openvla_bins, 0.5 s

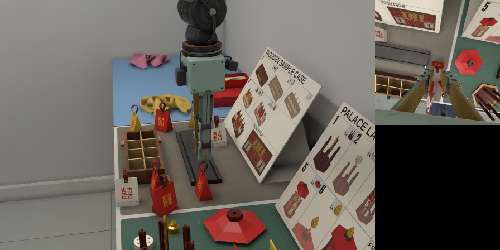R 38 56 1168, 2 92 40, 19 39 -90, 24. Camera 651, -3 -92 -40

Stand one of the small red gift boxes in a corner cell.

128 153 139 128 128 128 35
